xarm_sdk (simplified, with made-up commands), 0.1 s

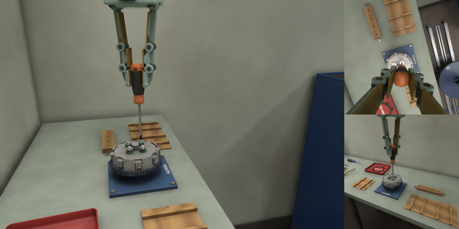R 797 -40 268, 0 0 -100, -96 -26 0, 31. Base. Camera 429 524 395, 42 -85 -32, -90 -44 0
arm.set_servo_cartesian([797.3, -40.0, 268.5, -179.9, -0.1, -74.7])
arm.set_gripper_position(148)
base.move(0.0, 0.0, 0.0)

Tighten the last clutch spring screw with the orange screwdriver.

arm.set_servo_cartesian([797.2, -40.0, 266.5, -179.9, -0.1, -95.2])
arm.set_gripper_position(103)
base.move(-0.1, 0.0, 0.0)
